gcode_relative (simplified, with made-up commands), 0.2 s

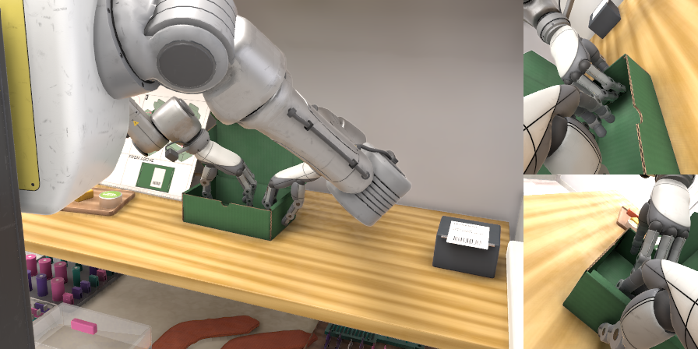R 641 -285 30, 1 7 -100, 14 99 7, 5, tips 18 46 132, 25 68 135, 7 67 134, -11 65 131. L 664 -147 57, 26 1 -97, -12 99 -3, 74, tips 12 -8 134, 28 -105 135, 7 -92 135, -12 -92 131. Base. Camera -566 -444 540, 93 16 -31, 18 -98 3

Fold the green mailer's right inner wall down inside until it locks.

T1 G91 G1 X-1.8 Y0.1 Z1.0 A0.1 B0.1 C-0.1 S0.0
T1 M100 (thumb) -0.9 0.3 -0.1
T2 G91 G1 X-15.1 Y-4.7 Z33.9 A-1.7 B1.7 C2.3 S59.8
T2 M100 (thumb) 1.0 -7.0 0.0
T2 M100 (index) -1.7 11.3 -0.2
T2 M100 (middle) 0.0 7.2 0.0
T2 M100 (ring) 0.0 7.3 0.0
